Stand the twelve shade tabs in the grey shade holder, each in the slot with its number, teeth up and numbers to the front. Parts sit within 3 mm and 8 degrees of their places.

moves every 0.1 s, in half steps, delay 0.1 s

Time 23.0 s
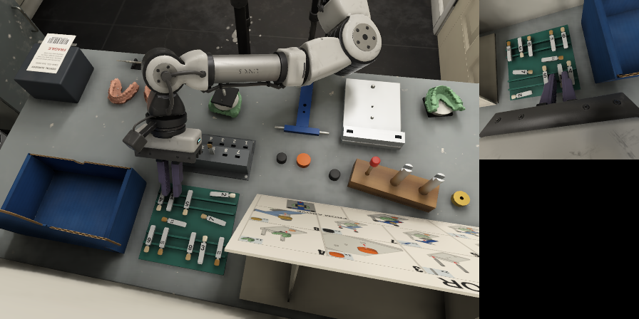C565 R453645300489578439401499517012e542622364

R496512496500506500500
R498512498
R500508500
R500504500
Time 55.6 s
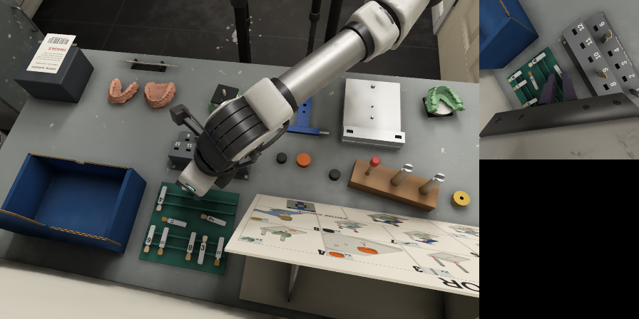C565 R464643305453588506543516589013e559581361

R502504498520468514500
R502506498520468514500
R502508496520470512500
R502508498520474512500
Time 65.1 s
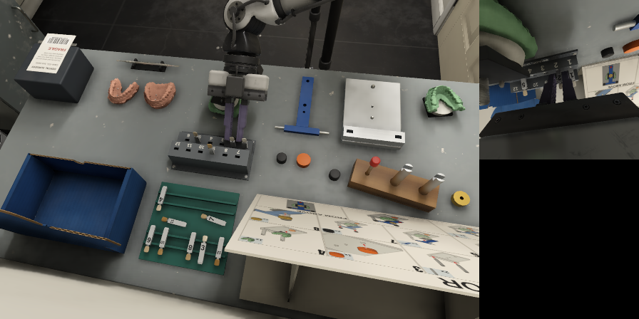C565 R483643328484561422598502482013e573566371

R502494504
R502484512
R502464504502500500500
R498440480508500498500
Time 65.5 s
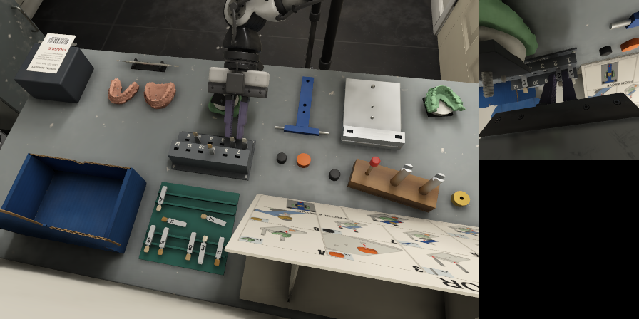C565 R483639329484561423598502482013e574564372

R491424450514500496500e502448520
R485420428520500496500e502472512
R481430414524500498500e492506494
R477444402526500496500e474506478
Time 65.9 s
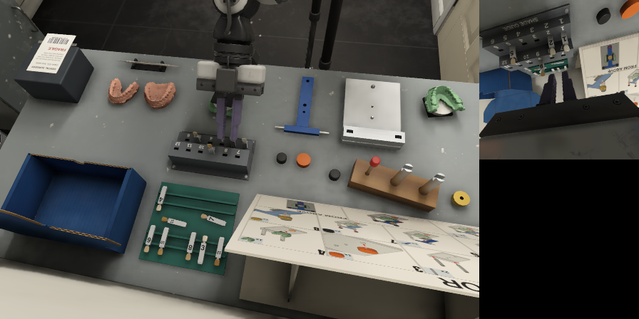C565 R481625316487571431598501482013e574557374

R468466398528500496500e449504465
R462490397530500496500e427508453
R458518399532500494500e413526445
R459546407536500493500
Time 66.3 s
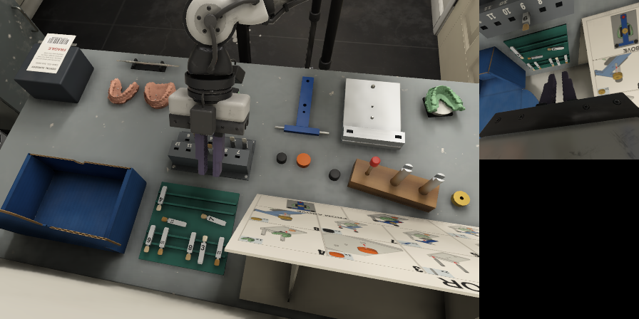C565 R474622295489584447598501482013e561559366

R459566417538500493500
R461576429540500491500
R465576441538502491500
R469572452538502491500
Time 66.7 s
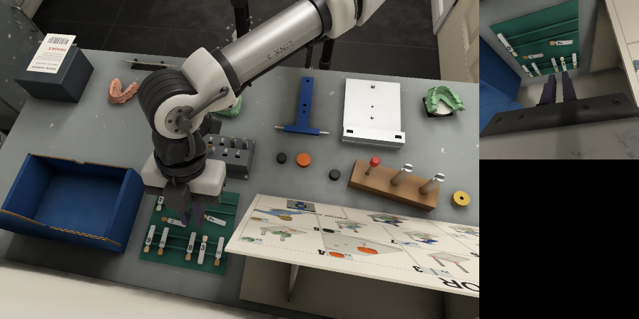C565 R466636280494596472598501481013e538571356

R477558464530500494500
R486544478518500496500
R496530488
R500516494502500498500
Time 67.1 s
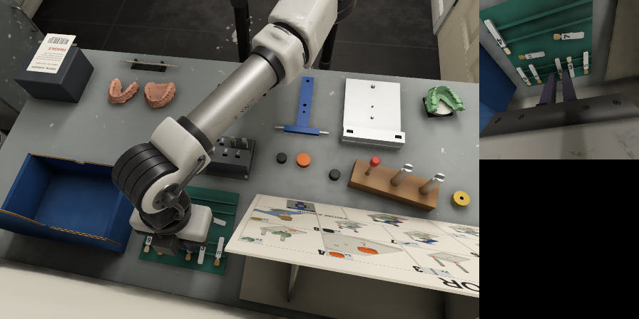C565 R463645275497599487598501481013e521580354

R500506498
hold
hold
hold
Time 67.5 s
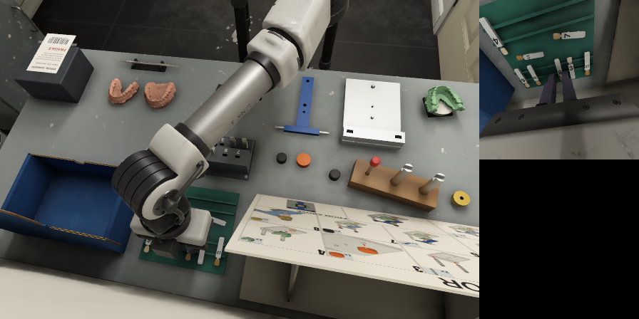C565 R463646275497599487598500481013e519580354

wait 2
R502506498
R504510498
R504516498500498500500
R502516498
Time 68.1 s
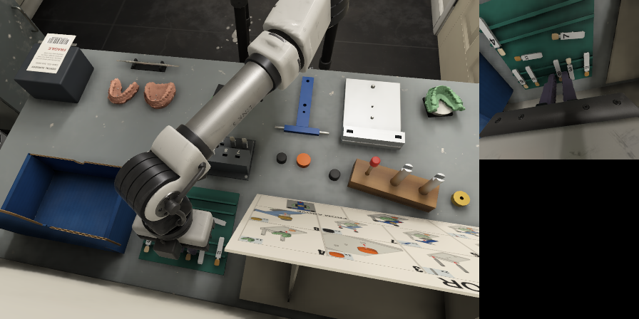C565 R463648275497599487598500481013e520581354

R502516498
R500510498
hold
R500502500
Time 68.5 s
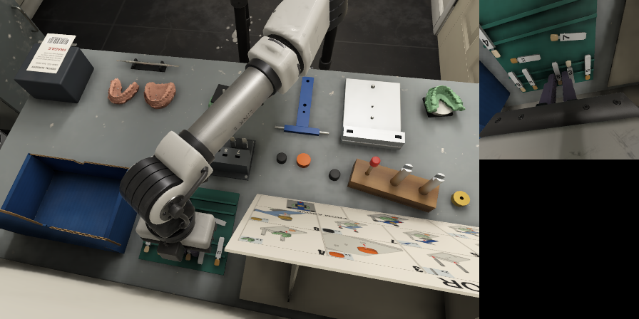C565 R463650274497599487598500482013e519582354

hold
hold
hold
R500500500500500500487
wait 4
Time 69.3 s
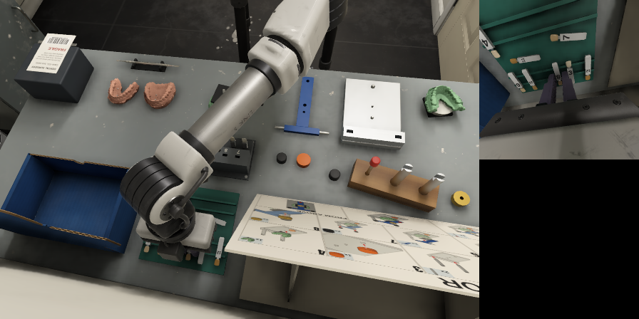C565 R463650274497599487598500482009e519582354

hold
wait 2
R500488504
R498476510
R493462536
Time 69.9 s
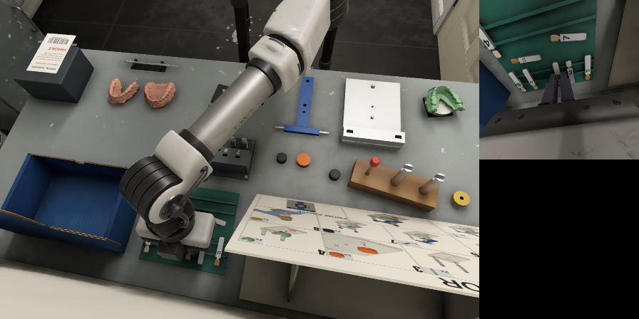C565 R463648275497599487598500482008e520581354

R485458564
R479458588
R476462602
R474468610502502500500
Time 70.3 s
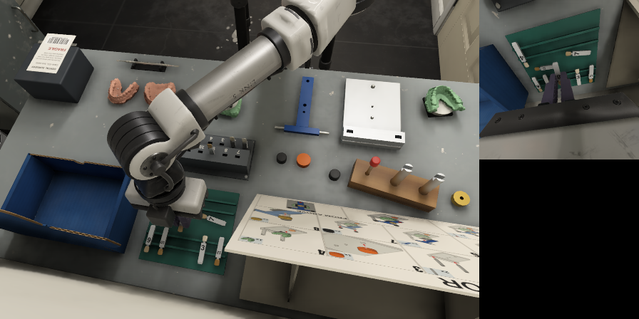C565 R460640291497599486598500482008e532573355

R474474612
R474482614
R474490614
R472500614
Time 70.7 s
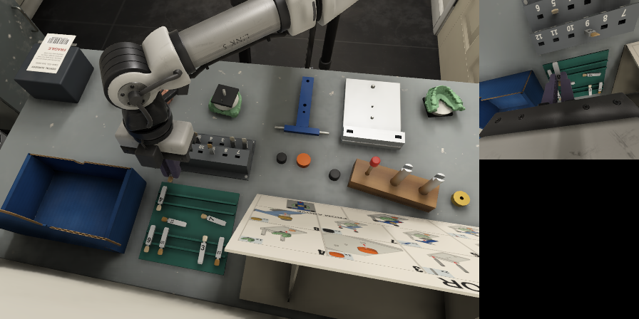C565 R455635313497599486598500481008e539567357

R470510612
R468526610
R468542603
R469558584
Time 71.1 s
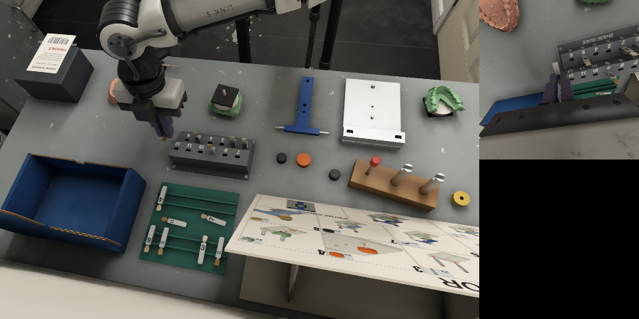C565 R449640335497599487598500481008e538566357

R475566560500502500500
R485558534
R492542516
R496522504
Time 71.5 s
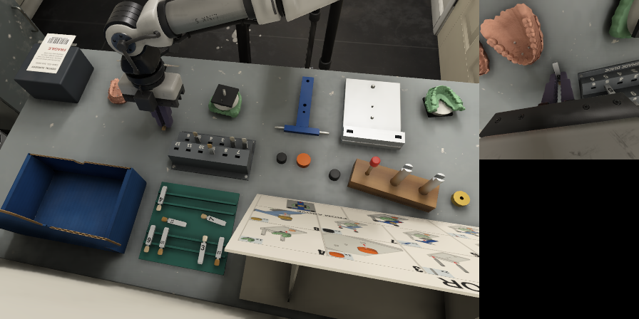C565 R445651343497599487598500480008e534570355

R498510500
R500504498
R500506500
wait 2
R500506500500500500510
R500506500500500500507
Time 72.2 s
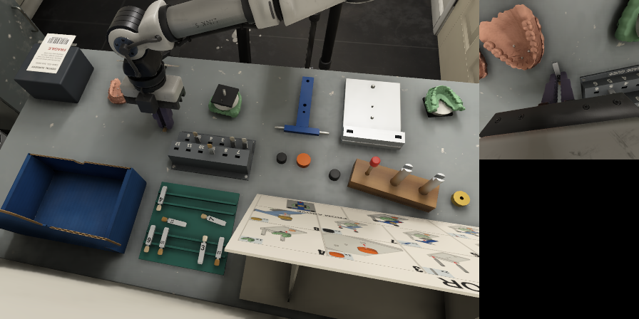C565 R445652344497599486598500480008e534571355

hold
hold
R504506498504500498500
R504504498510500498500
